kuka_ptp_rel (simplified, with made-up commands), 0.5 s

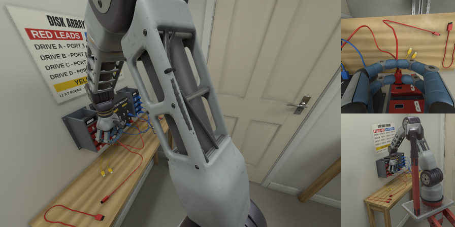R joints -6 22 110 2 44 -114, 794 60 1002, 7 3 -100, -49 87 -1, 0, tips 19 -8 131, 18 4 130, -18 14 130, -18 -14 130. Torso joints 419. Base. Camera 276 132 1414, 65 -56 -51, -65 -76 0

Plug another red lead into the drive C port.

PTP_REL {A1 -0.45, A2 0.84, A3 -1.61, A4 -0.07, A5 0.76, A6 0.52}
